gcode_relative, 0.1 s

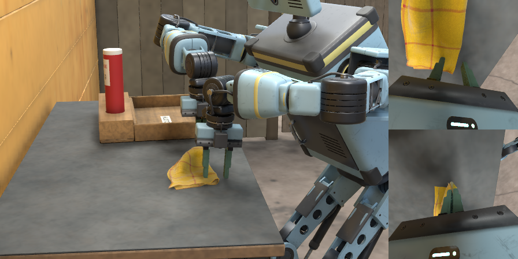R 447 -5 49, 1 0 -100, -94 35 0, 2. L 500 174 21, 7 -2 -100, -93 36 -8, 40. Base. Camera 1214 1506 572, -42 -86 -28, -90 45 -1

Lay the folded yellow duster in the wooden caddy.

T1 G91 G1 X-0.6 Y-0.1 Z-0.3 A0.0 B0.0 C0.0 S1.3
T2 G91 G1 X0.0 Y-0.1 Z-3.0 A0.0 B0.0 C0.0 S29.0
